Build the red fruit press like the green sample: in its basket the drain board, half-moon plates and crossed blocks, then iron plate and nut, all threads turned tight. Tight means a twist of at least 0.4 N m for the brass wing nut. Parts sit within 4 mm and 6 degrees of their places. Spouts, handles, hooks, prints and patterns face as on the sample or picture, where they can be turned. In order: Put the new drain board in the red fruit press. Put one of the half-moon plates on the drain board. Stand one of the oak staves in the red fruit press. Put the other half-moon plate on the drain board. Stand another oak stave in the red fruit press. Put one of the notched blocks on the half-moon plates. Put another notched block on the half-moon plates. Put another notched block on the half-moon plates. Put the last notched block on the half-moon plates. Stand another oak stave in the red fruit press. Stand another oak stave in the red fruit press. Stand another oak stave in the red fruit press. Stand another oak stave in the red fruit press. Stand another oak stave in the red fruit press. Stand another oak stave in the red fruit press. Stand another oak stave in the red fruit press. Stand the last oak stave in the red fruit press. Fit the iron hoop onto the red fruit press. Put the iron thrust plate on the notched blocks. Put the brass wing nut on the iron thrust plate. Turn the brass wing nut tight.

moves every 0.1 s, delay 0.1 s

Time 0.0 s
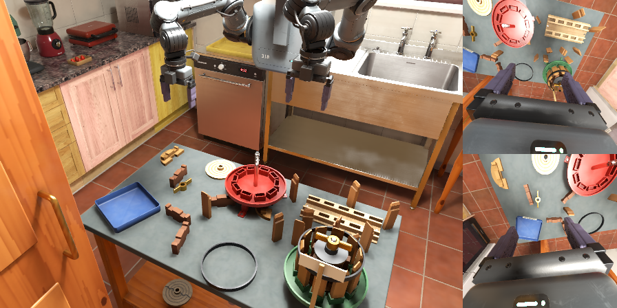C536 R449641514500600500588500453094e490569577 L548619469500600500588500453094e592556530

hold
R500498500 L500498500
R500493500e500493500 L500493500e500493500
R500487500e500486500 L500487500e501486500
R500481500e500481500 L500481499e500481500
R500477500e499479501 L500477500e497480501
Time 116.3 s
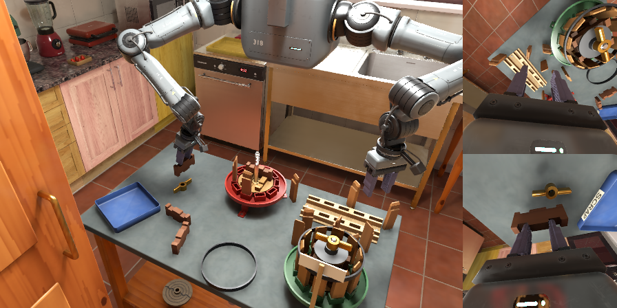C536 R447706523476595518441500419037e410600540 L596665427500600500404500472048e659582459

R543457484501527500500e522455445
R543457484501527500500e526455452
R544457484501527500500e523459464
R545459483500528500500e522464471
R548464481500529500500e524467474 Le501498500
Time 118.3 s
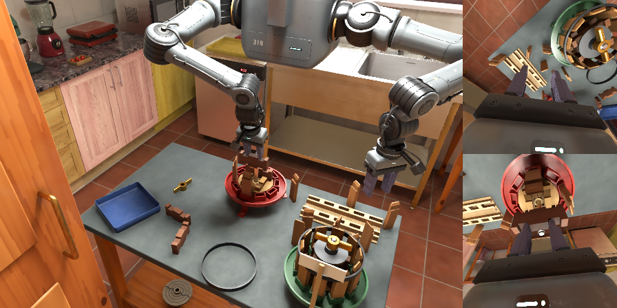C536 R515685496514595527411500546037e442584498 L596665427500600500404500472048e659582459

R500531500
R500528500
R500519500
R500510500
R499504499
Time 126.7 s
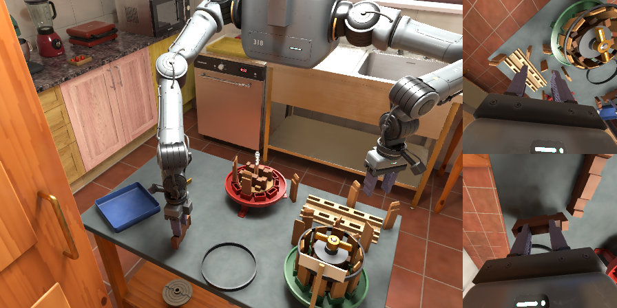C536 R451719443500600500526500597037e447608503 L596665427500600500404500472048e659582459

R504452503500501500500e473467505
R513460513500502500500e475473508
R523468524501502500500e477483513
R531471533501503500500e479488514
R536472538500504500500e482489513
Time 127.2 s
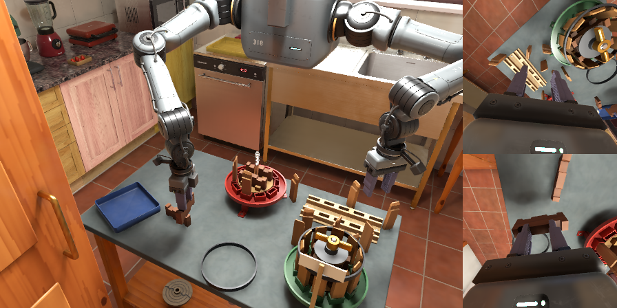C536 R459696450500600499529501596037e431593508 L596665427500600500404500472048e659582459

R539472541500504499500e486491511
R540472541501504499500e492489505
R540475541501504500500e499483497
R541480542501504500500e507476489
R543488544501504499500e511483487
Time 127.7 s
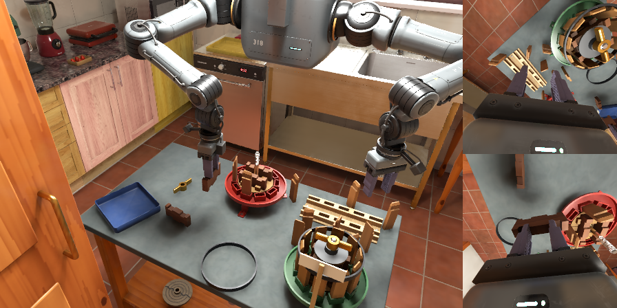C536 R480681472500600499536501593037e424586512 L596665427500600500404500472048e659582459

R544494545501504499500e517488483
R544497546501505500500e522496480
R543497544500505500500e529497477
R539499540500504500500e535496476
R532503534501503500500e531502480
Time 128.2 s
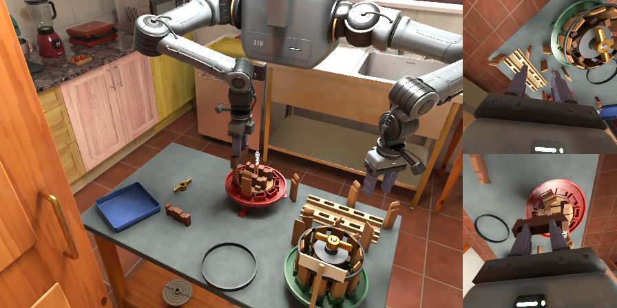C536 R503678496500600499544501590037e435580502 L596665427500600500404500472048e659582459

R521513522501502499500e521514490
R509522510e510518497
R503527502500501500500
R500527500
R500520500
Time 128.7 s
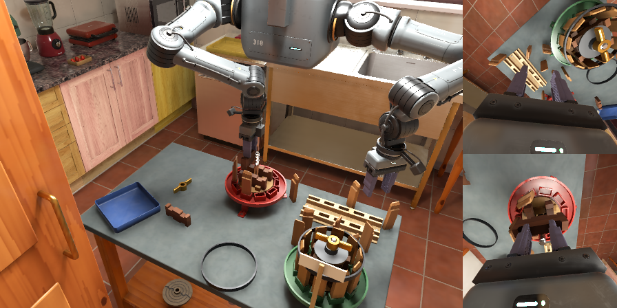C536 R511688504500600499546500589037e445586496 L596665427500600500404500472048e659582459

R500511500e498514504
R500504500e497510504
R500501500
hold
hold
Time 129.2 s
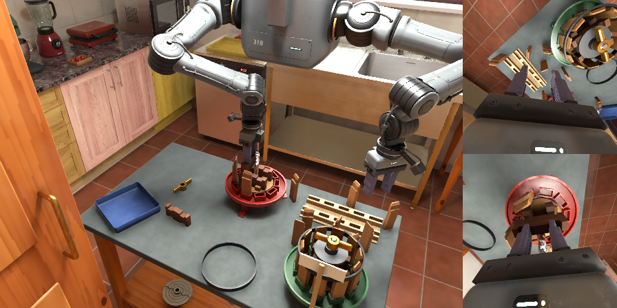C536 R511693504500600499546501589037e445592498 L596665427500600500404500472048e659582459

hold
R499501500
R499503500
R499504499
R500505499
R500505500
R500505501
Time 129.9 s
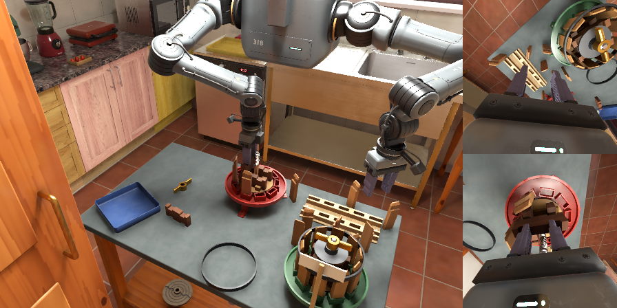C536 R511695504500600499547501589037e445593498 L596665427500600500404500472048e659582459

R500505500
R500505500
R500504500
R500504500
R500505500
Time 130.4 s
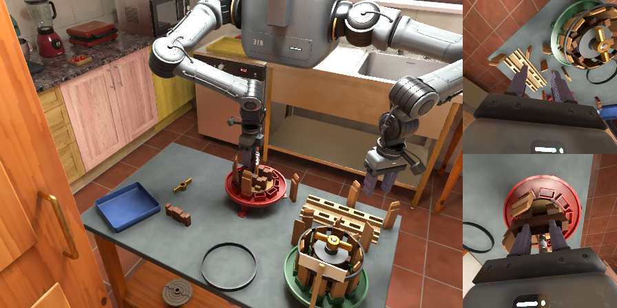C536 R511697504500600499546501589037e445595499 L596665427500600500404500472048e659582459

R500505500
R500504500
hold
hold
R500500500500500500500
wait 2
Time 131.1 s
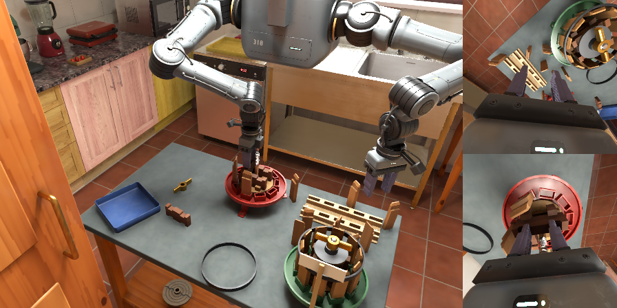C536 R511699504500600500546500589037e445596499 L596665427500600500404500472048e659582459

hold
R500500500500500500511
hold
hold
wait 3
R500499500
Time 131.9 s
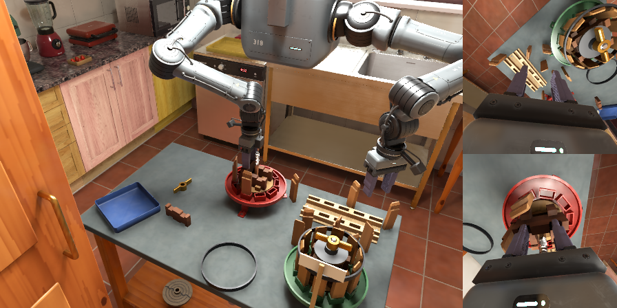C536 R511699504500600500546500589048e445596499 L596665427500600500404500472048e659582459

R500495500
R500486500
R500470500
R497461499500498500500
R492467495500495500500
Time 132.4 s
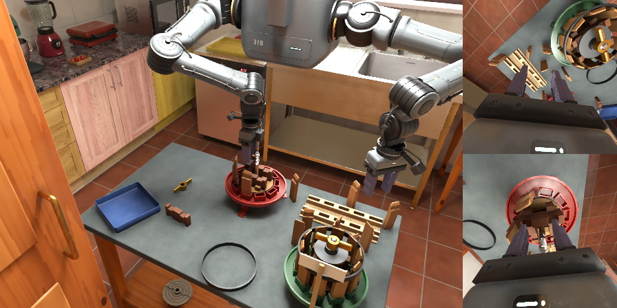C536 R511689504501600499546500589048e444592498 L596665427500600500404500472048e659582459

R483482491500489500500
R470502484500481500500e475486514
R459518479500475500500
R455524476500472500500
R453525475500470500500
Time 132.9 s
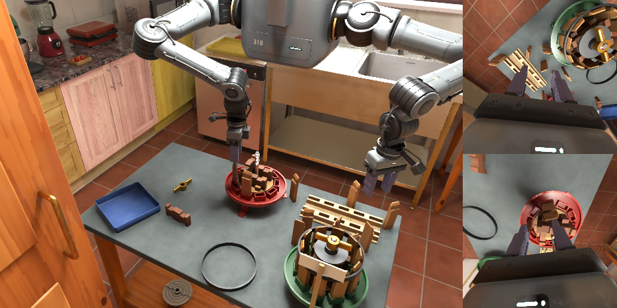C536 R496688496501600500516500599048e433583504 L596665427500600500404500472048e659582459

R453525475500470500500e482496516
R453525475500470500500e487496512
R453525475500469500500e486507515
R453525475499469500500e485520520
R454525476499470500500e489524518
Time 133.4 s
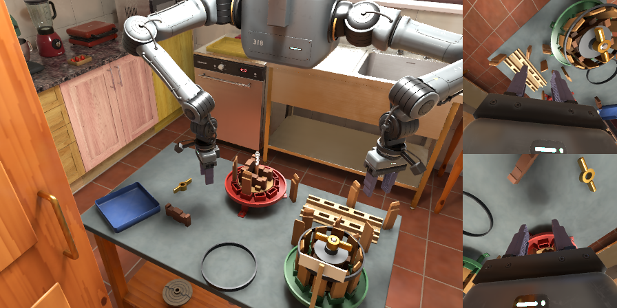C536 R470702482501600501460500591048e423583513 L596665427500600500404500472048e659582459

R454525476500471501500e495518511
R456524477500472501500e500516505
R464523481499476500500e503514501
R477524488499485500500e506515498
R489522494499492500500e506515499
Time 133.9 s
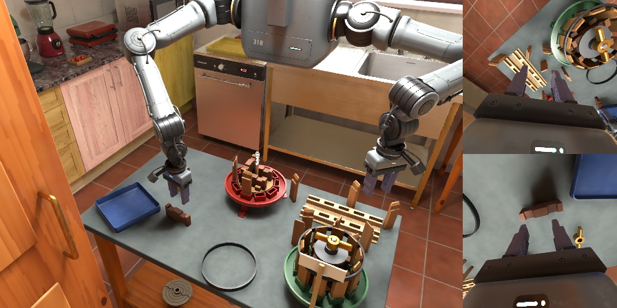C536 R447715471500600501422500562048e421594518 L595665427500600500404500472048e659582459

R497513498e504511500
Re501504500
hold
hold
hold
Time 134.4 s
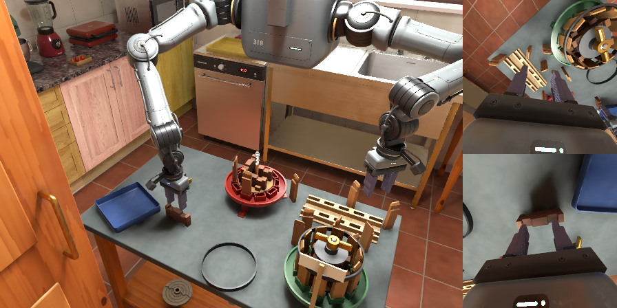C536 R446720470500600500419500558048e423598518 L596665427500600500404500472048e659582459

hold
R500503500
R500507500
R500513500
R500518500
R500516500
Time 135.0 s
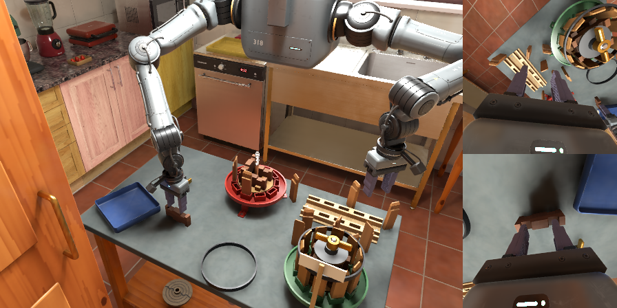C536 R445724470500600500419500559048e424600518 L596665427500600500404500472048e659582459

R500509499500499501500
hold
R501501500
R500501501500500500460
R500500500500500500460
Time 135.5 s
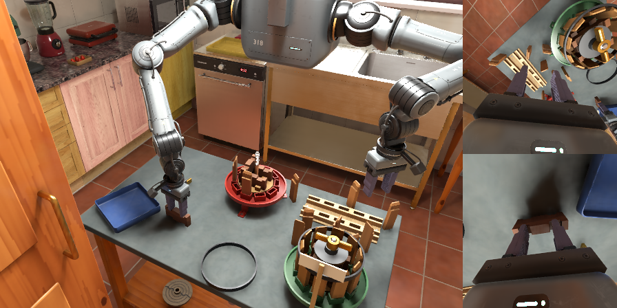C536 R446728470499600500418500558048e426603517 L596665427500600500404500472048e659582459

R500500500500500500460
R500500500500500500460
R500500500500500500490
R500500500500500500490
R500500500500500500490
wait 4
R504486502500498500500
R510472504500494500500
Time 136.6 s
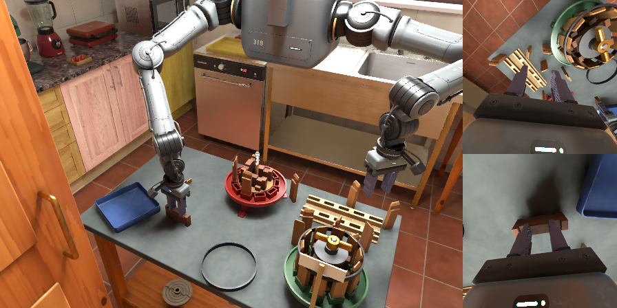C536 R445728470499600500418499558037e426603517 L596665427500600500404500472048e659582459

R521463507500487500500
R533461511501480500500
R540459514501476500500
R541457515501474500500e501469490
R541456515500473500500e505470488
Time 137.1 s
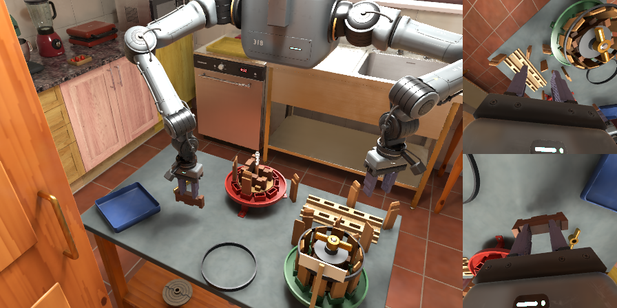C536 R459708475499600500405499533037e422590516 L596665427500600500404500472048e659582459

R542456515500473499500e507471488
R543457515501474499500e512472485
R543458515501473500500
R547462516500471500500
R550466518500470500500
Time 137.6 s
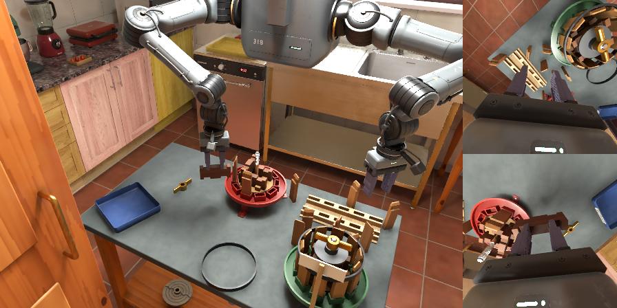C536 R482684483499600499402499482037e427574508 L596665427500600500404500472048e659581459

R551469518501468500500
R552471518501468500500
R552472518500468500500
R550474518500469500500e547480480
R541483515500475500500
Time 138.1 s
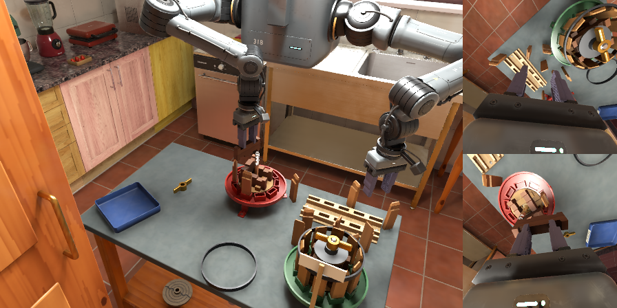C536 R510667493499600499430499429037e446564496 L596665427500600500404500472048e659581459

R529495511500482500500
R515512505500490499500
R505525501
R501531500500500500500
R500533500
